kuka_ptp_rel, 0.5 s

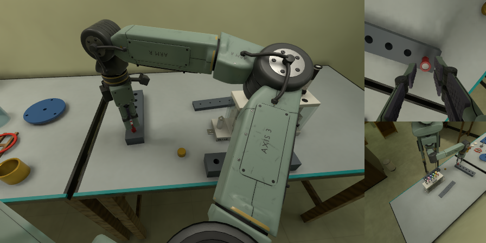R joints 6 112 -79 108 -66 93 140, 496 356 97, 0 0 -100, -57 -82 0, 32. Torso joints 611. Base. Head 26 46. Camera 228 35 482, 62 30 -72, 44 -90 0

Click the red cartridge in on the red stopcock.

PTP_REL {A1 0.00, A2 -1.65, A3 -2.95, A4 2.02, A5 -2.55, A6 -2.69, A7 0.78}
GRIP(10.0)
